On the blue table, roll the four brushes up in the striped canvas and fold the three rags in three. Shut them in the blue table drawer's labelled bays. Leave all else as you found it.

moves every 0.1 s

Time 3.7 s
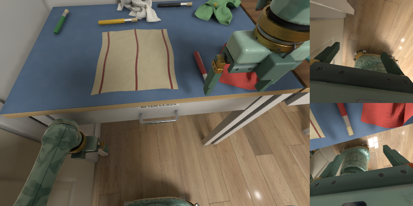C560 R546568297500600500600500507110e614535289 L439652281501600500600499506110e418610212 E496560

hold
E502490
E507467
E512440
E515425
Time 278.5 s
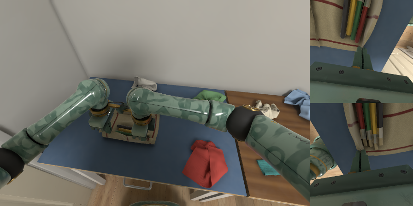C552 R491640312498599487517513598002e560582297 L455638319498599488483487402002e406595273 E500552

R502503511496500501500 L502504512496500501500
R501504511496500501500 L502505512496500501500
R501504511496500501500 L502506511496500500500
R501505511496500501500 L502507511496500501500
R502507510496500501500 L502508510496500501500
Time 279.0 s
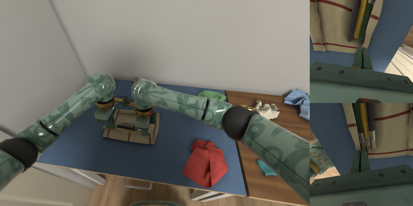C552 R492642317497598480516520597002e558582297 L456641325497598480483480404002e412594280 E500552

R502508509497500501500 L502509509497500501500
R501509508497500500500 L502510508497500500500
R501509507497500500500 L502510508497500500500
R501507506497501501500 L501508507498500500500
R501505505 L501506504498500500500
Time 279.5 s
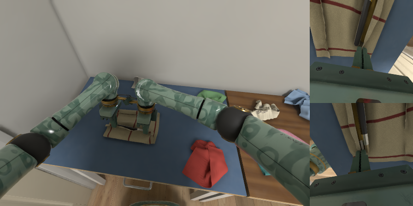C552 R493647322495596473517527595002e553582296 L457646330496596474483473405002e419594283 E500552

hold
L500501500
R500500499
hold
hold
R500500501499499500500 L500499500
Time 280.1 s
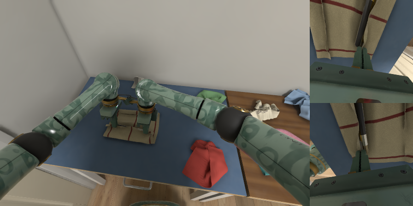C552 R493648322495596473517527595002e553583296 L457647330496596473483473405002e420594283 E500552

R501500502 L500499501500500501500
R501500503 L500500502
R501500504 L501500503
R501500504 L501500503
L500500502
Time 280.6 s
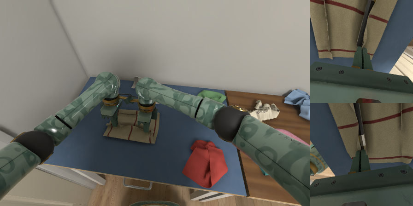C552 R493648324495596472516528595002e551582296 L457647332495596473484472405002e421594284 E500552

R500500501
hold
hold
hold
R500500499500500500514 L500499500500500500514
hold
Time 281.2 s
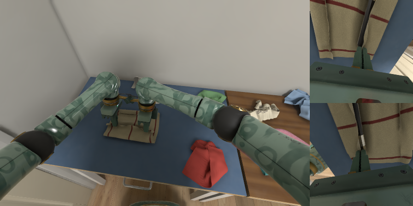C552 R493648324495596473516528595002e551582296 L457647332495596473484473405002e422594285 E500552

hold
L500500499
hold
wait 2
R501499502 L500500502501500500500
R501499505501500499500 L501500504
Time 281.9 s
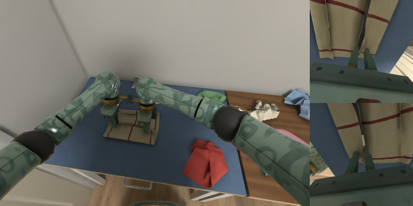C552 R493649325495596472516528595016e551582296 L457647332495596473484473405016e422594285 E500552

R502500508502500499500 L502500507502500500500
R502500510503500499500 L502500510503500500500
R502499511503500500500 L502500511503500499500
R501499511503500500500 L502500510503500499500e507501501
R502499511504501499500 L502499509503500499500
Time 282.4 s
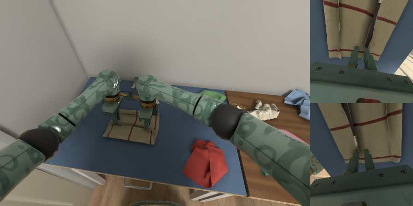C552 R494649330496597477516524596016e549580297 L458648337496597478483477404016e425593286 E500552

R502497510504501499500 L502497508504500500500
R502494508505500499500 L501494508505500500500
R501492507506500499500 L501492507506500499500
R501492507506500499500 L500491506506500499500
R501491506506500499500 L500491505506500499500
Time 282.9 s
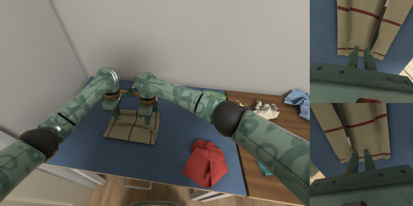C552 R495646335498599486517514597016e551579298 L459645342497599486483486402016e424593286 E500552

R501493505505500500500 L501493504505500499500
R501495504503500500500 L501495502503500499500
R501497502 L501497501
hold
hold
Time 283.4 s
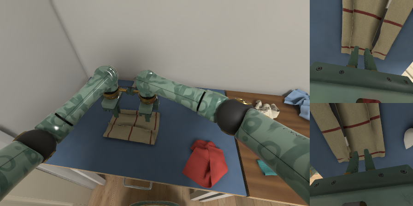C552 R496643337499600491517509598016e553578299 L459643343498600491483491402016e423593285 E500552

hold
R498501501501500501510 L501500501501500499510
R496502504502500503500 L501502504501500497500
R493503507503500505500 L502503506501500495500
R492504510504500506500 L504503507502500493500
R491504511505500506500 L504504507502500493500
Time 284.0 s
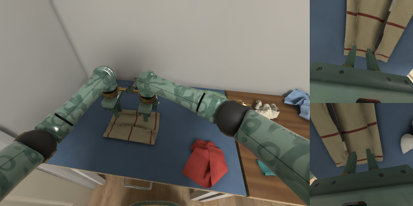C552 R493645340493600495517506598026e552579298 L460644345505600493482494402026e423594285 E500552

R491503511505500506500 L504504508502499493500
R491503511504500507500 L504504508502499492500
R492504511504500507500 L504504507502500492500
R493503508504501506500 L503503506502500494500
R495502506503501504500 L503502504501500496500
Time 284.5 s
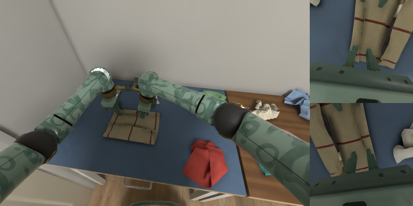C552 R489647345481598503517501599026e552580297 L462646349518598496482499402026e423594285 E500552

L502501502501500498500
R499500501
hold
hold
R500500500500500500495 L500501499500500500495
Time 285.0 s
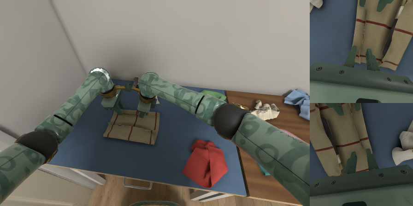C552 R488648346480598504517500598026e551580297 L462646350520598497482500402026e423594285 E500552

R499502501 L501502500
R498503502 L502503500
R498504502 L502504501
R498504503 L502505500499499500500
R499505503 L502505500
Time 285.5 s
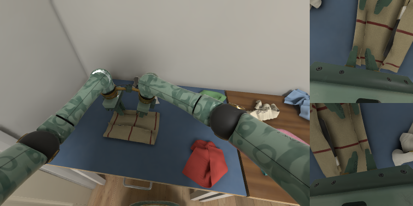C552 R487650347480598504517500598021e548580297 L463649350520598496483500401021e425594285 E500552

R499505502 L502505500
R499505500 L501505500
R500504500 L500505500
R500503500 L500503500
R500502500
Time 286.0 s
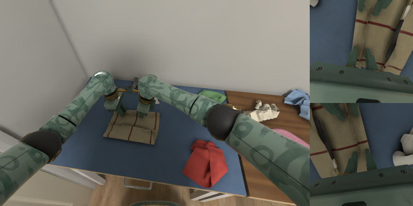C552 R487652348480598504517500599021e546580296 L464651351520598496483499401021e426594285 E500552

hold
hold
R500499499 L500500499
hold
hold
R500500500500500501496 L500499500500500500496
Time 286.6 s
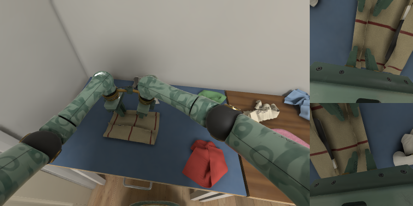C552 R487653348480598504517500599020e546580296 L464652350520598496483500401020e426595285 E500552

hold
R500499499500500500496 L500499500500500500496
R500499499
R500499500500500500497 L500500499501500500497
hold
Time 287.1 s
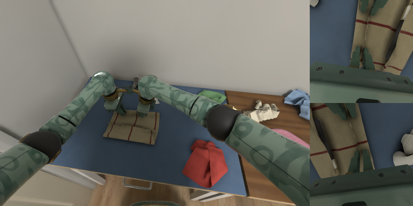C552 R487653348479598504517500599010e546580296 L464652350520598497483500401010e426595285 E500552

R500499500500500500497 L500500499500500500497
hold
R500500499500500500497 L501499500500500500497
hold
hold
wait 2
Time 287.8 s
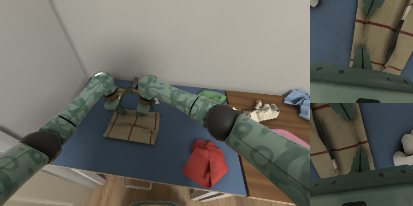C552 R487653348479598503517500599001e546580296 L464651351520598497483500401002e426595285 E500552

R500499500501500500506 L500500500500500500506
hold
L500499499
hold
hold
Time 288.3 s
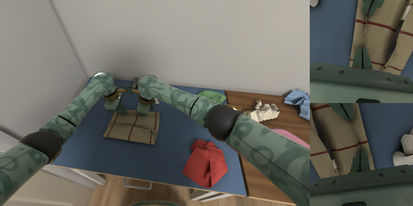C552 R487652348479598504517499599002e547581296 L464651350520598497483500401002e426595285 E500552

hold
R500498499 L500498500
R500496499501500500500 L500496499501500499500
R501494498502500499500 L500493499503500499500
R500492498503500499500 L500491498504500499500
R500491498503500500500 L500490499503500500500
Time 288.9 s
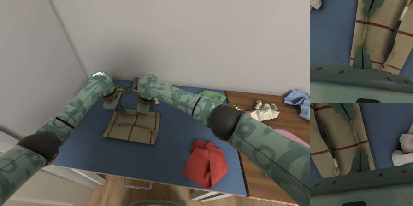C552 R487650348480598507517497598002e549581296 L464649350521598500483504401002e423596283 E500552

R500491498503500500500 L500491499503501500500
R500491498503500499500 L501492499503501499500
R500491498503500499500 L500492498503500499500
R500493498503499499500 L500493499503500499500
R500495499 L500494499
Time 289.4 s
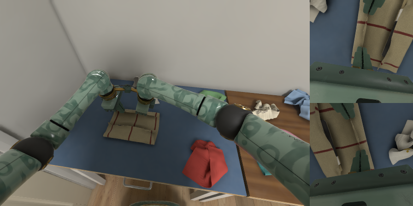C552 R487646347481597512517491598002e553581297 L464645350522597505483509402002e421596281 E500552

R500497499501500500500 L500497499501500500500
L500499500
hold
hold
hold
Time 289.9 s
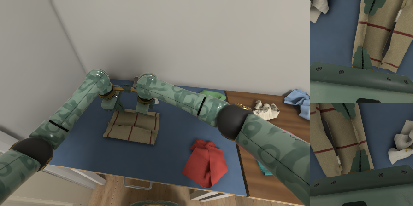C552 R487645347481597513517490598002e554581297 L464644350522597506483510402002e420596281 E500552

Le507505497
Le515510495
Le519511494
Le517508495
L500500499
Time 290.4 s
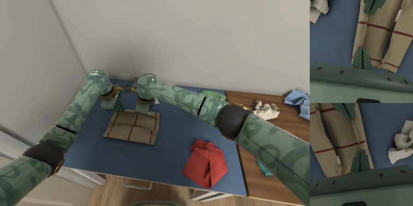C552 R487645347481597513517490598002e554581297 L464644350523597506483510402002e427600279 E500552

hold
hold
L500499499
R500496497501500500500 L500496497501500500500
R499493494502500500500 L500493495502500500500
R499490491504500499500 L499490492503500499500
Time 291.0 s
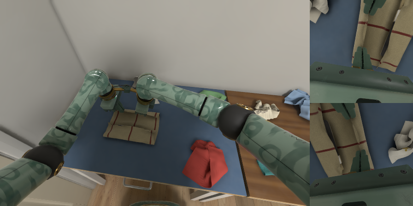C552 R486644346481597515517488598002e555581297 L464643349522597508483512402002e427601277 E500552

R499487489504500499500 L499487490505500499500
R499486487505500499500 L499486489505500500500
R499487486505500499500 L499487488505500500500
R499489485505500499500 L498489487504500499500
R498490485504500499500 L498490486504501499500
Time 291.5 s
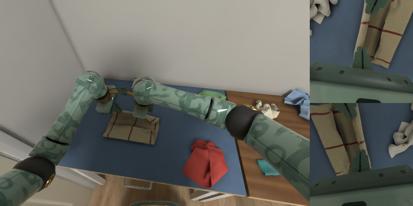C552 R486637339483596524517479596002e560582297 L463636343524596516483521404002e421604270 E500552

R497492484504500499500 L498491485505501499500e493507483
R497493483505500499500 L497493483505500499500e493508481
R498494482505500499500 L497494482504500499500e492507481
R498495482504500499500 L497495482504500500500
R497496482504500499500 L497496483505500500500
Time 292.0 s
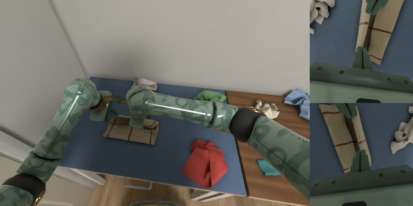C552 R484633330484594532517471594002e562583296 L461632334525594525483529406002e417608260 E500552

R497497482505500499500 L497497483505500499500
R497500482505500499500 L497499482504500499500
R497502483504500499500 L498502482504500499500
R497504483504500499500 L498504483504500499500
R497505483505500499500 L497506483504500499500
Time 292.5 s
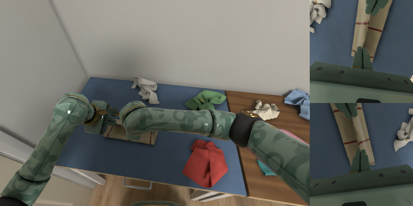C552 R482633321486591539516463591002e561586294 L460632325527591532484537409002e412610248 E500552

R497507483505500499500 L497507483505500500500
R498508483504500499500 L497508483505500500500e497503471
R498509484504500500500 L497509484504500499500e497501472
R498510485504500500500 L498510485504500499500e496500473
R497511486504500499500 L498511486504501500500e496499475
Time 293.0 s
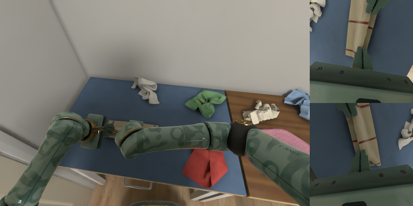C552 R481638312487587547516455588002e560591290 L458637316528587540485545412002e410611234 E500552

R498512487503500499500 L498513486503500500500
R498513488503500500500 L498514487502500499500
R499514489503500500500 L498514489503500499500
R499512491 L498511491
R499508493501500500500 L499508493502500500500
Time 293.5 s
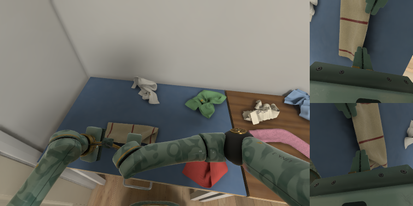C552 R480644307488585551515451586002e558595286 L457643310529585544485549414002e408610222 E500552

R499504496 L500504496
hold
L500500500
hold
hold
hold
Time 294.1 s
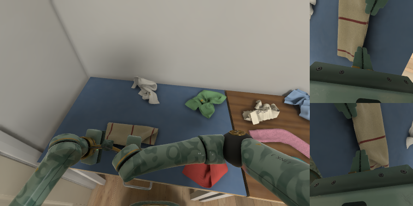C552 R480646305488585551515450585002e558596285 L457645309529585545485550415002e408609221 E500552

R501495501e500496504 L500495501499500500500
R501490503499500500500 L500490503498500501500
R501485506498500500500 L501485506497500501500
R502482508497500500500 L502481508497500501500
R502480508497500500500 L502479508497500500500e504503522
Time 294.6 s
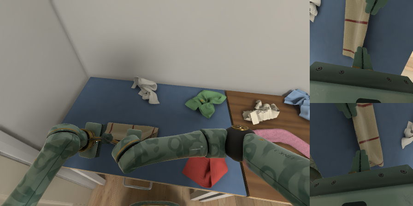C552 R480640308487586549515453587002e558593288 L457639311528586542485547413002e408610227 E500552

R502480508497500500500 L502479508496500500500e504502523
R502480509496500500500 L502480510496500501500e503501527
R502481511496500500500 L502481511496500501500e502499529
R502484513494500501500 L502484513494500501500e502498533
R502485514493500501500 L503485514492500501500e503495537
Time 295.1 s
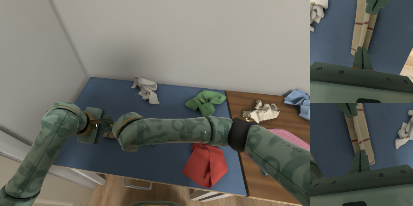C552 R481630314486590541516462591002e560589292 L459629318527591533484538409002e410610242 E500552

R502486515492500502500 L503486516492500501500e503493539
R503487516491500502500 L503487518492500501500e502490539
R503489518491500501500 L503489518491500501500e502488538
R503491518492500501500 L503491518491500501500
R503493518492500502500 L503493518492500501500
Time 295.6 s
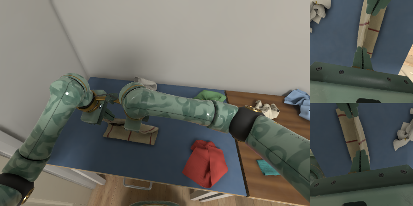C552 R483624322484595527516475595002e561583296 L460623326525595519483524404002e411605262 E500552

R503494518492500502500 L503494518493500502500
R502496515494500501500 L503495515494500501500
R502497510496500501500 L501497511495500501500
R501498505 L500498505
R501499502499500500500
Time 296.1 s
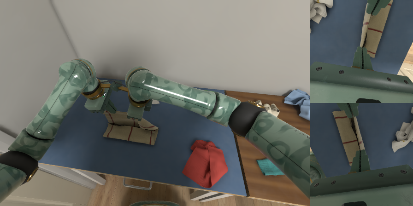C552 R484622329482597518517485597002e561580298 L461622333522597509483513402002e412599273 E500552

hold
hold
hold
hold
hold
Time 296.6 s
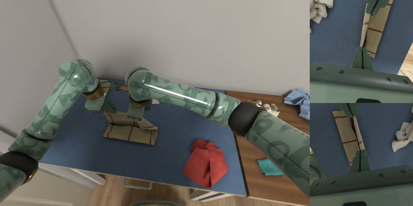C552 R484623330482597517517486598002e561580298 L461622333523597509483513402002e412599273 E500552

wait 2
R500499499
R500500500 L501500501
R501501504 L501501504
R502502509 L502503509
R502503515 L503504515e514503506
R503505518 L504505518500499499500
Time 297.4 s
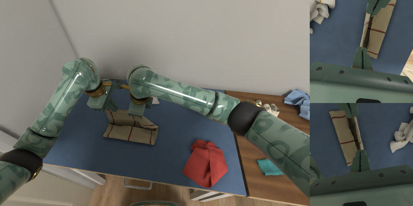C552 R484623332482597517517486598002e560580298 L462623336522597509482513402002e416599275 E500552

R503506519 L504506519
R503506519500501501500 L503507519
R503508518 L503509518501500500500
R503511518 L504510518
R503512517 L503512517
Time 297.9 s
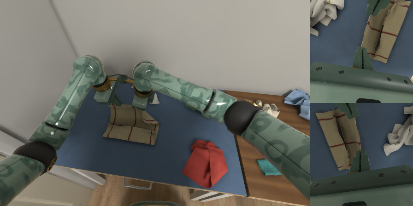C552 R486628343482597517517487598002e558579298 L464627347523597509483513402002e423598280 E500552

R503513516 L503513516
R502514515 L502514515
R502515513 L502515513
R502516512 L502517511
R502517510 L502518510
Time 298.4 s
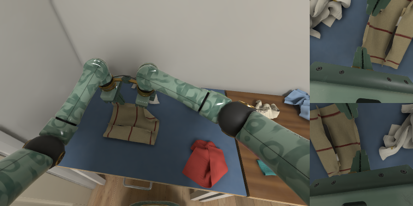C552 R488636351482597517517487598002e554580298 L465636355523597509483514402002e428597283 E500552

R502519510 L502519509
R501520509 L502520508
R501519507 L501519506
R501517504 L500517505
R501514503 L500514503
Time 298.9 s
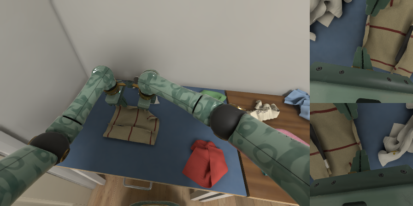C552 R489647355482597517517486598002e549581296 L466646359523597510483514402002e431596285 E500552

R500510501 L501510501
R500505500 L500505500
hold
hold
R500499500500500500518
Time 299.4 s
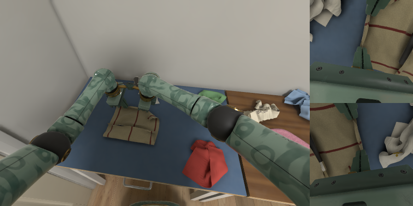C552 R489650356482597517517486598002e547581296 L466649360523597510483514403002e432596285 E500552

hold
hold
hold
R500495498498500500500
R498491496497500501500
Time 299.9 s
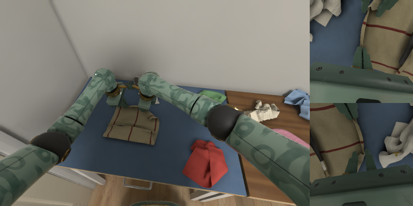C552 R488649355482597515517488598020e547581296 L466649360523597510483514402002e431596285 E500552

R496490492495500501500
R496491489493500501500
R494495485493500501500
R494501482494500501500
R496509485
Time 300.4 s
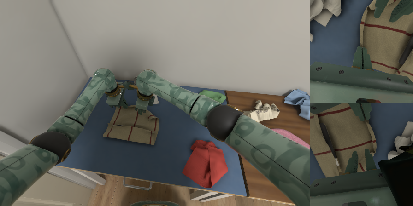C552 R486647348480598505518499598020e547581296 L466649360523597510483514402002e432596285 E500552

R498513490498500500500
R499513494
R500510497
R500506498
hold
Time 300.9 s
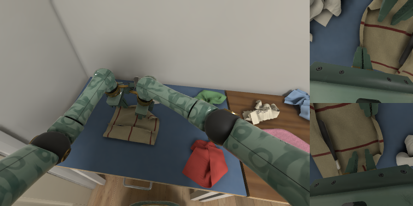C552 R485652346480598504518500598020e545583294 L466649360523597510483514403002e431596285 E500552

hold
hold
R503499500
R507499500
R510500499
R512500499
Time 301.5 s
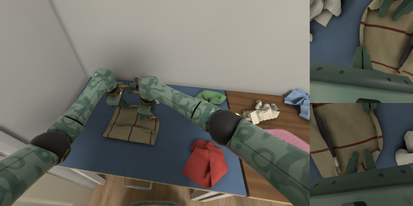C552 R488652346480598504518500598020e548584294 L466649360523597510483514403002e431596285 E500552

R513499499500499501500
R514499499
R513500499
R513500499
R513500500
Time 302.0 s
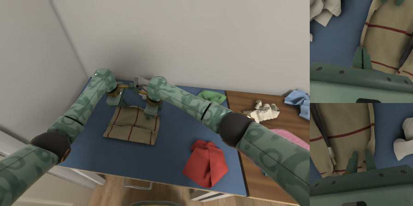C552 R495652346479598504517500599020e556586294 L466649360523597510483514402002e432596285 E500552

R513499501
R513499502501500500500
R513500503502500500500
R513500504e512498501
R513500504501500499500
